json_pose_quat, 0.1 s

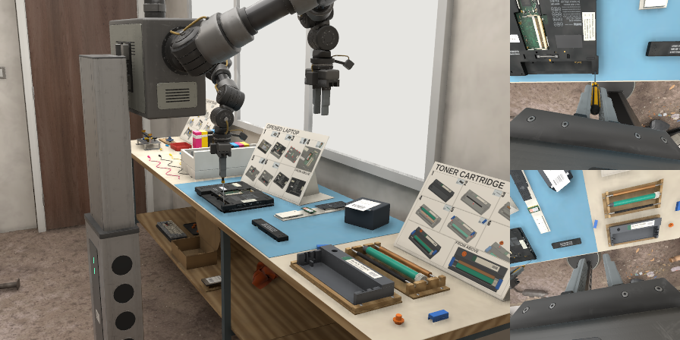R 449 -291 1242, 0 0 -100, -1 -100 0, 30. L 349 177 959, 0 0 -100, -28 -96 0, 14. Base. Camera -498 -1609 1457, 47 85 -24, 88 -48 0
{"right": {"position": [0.449, -0.291, 1.242], "rotation": [0.000, 1.000, -0.003, 0.001], "gripper": 0.030}, "left": {"position": [0.349, 0.177, 0.959], "rotation": [0.002, 0.990, -0.143, 0.000], "gripper": 0.014}, "base": [0.000, 0.000, 0.000]}

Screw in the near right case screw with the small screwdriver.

{"left": {"position": [0.348, 0.176, 0.959], "rotation": [0.002, 0.992, 0.123, 0.001], "gripper": 0.000}}
